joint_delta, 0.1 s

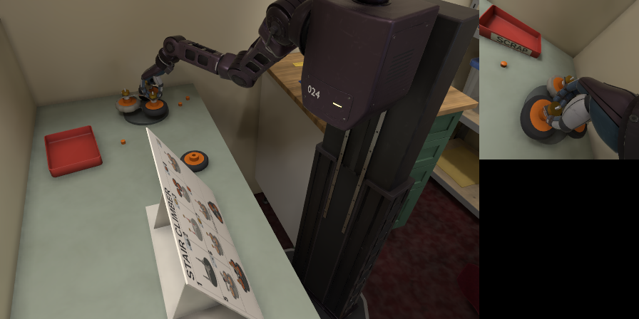R joints -15 39 67 68 43 -64 -24, 195 -680 105, -1 1 -100, 72 -69 -1, 26, tips 15 21 104, 20 60 105, 5 58 104, -8 34 52, -18 33 47. Torso joints 803. Base. Camera 629 371 746, -47 -60 -65, -80 61 2

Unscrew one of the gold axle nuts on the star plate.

R579442478589192463881502t499498500i500500500m500500500r500500502l500500500 B500500500
